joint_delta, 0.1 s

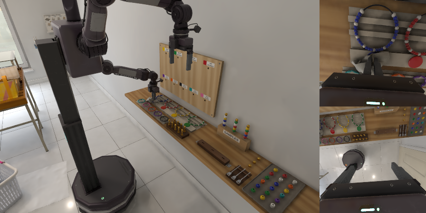R joints 4 139 -11 100 -74 47 100, 370 -506 522, 0 0 -100, 0 -100 0, 110. L joints 30 -12 -16 44 7 -75 13, 561 50 36, 0 0 -100, 1 -100 0, 6. Torso joints 881. Base. Camera -167 -1146 793, 47 72 -51, 83 -56 -2

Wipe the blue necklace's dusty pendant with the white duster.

R500500501500500500500500 L491510507514495497492499 B500500500
